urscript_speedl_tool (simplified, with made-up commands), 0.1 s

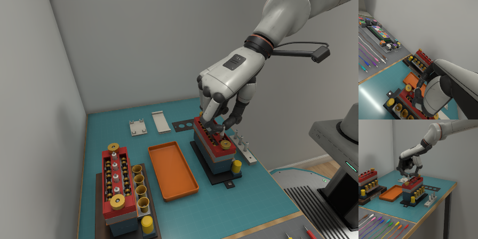R 106 316 387, -5 100 -3, -87 -6 -49, 0, tips 24 53 154, 26 78 156, 9 64 89, -15 60 80, -31 59 73. Base. Camera 462, 1 59 81, 100 -1 0

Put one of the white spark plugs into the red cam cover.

speedl(in_tool([0.000, 0.000, 0.000, 0.00, 0.00, 0.00]), a=5)
rq_move(255)
set_thumb([0.000, 0.000, 0.000])
set_index([0.000, 0.000, 0.000])
set_middle([0.000, 0.000, 0.000])
set_ring([0.000, 0.000, 0.000])
set_little([0.000, 0.000, 0.000])
set_base([0.000, 0.000, 0.00])
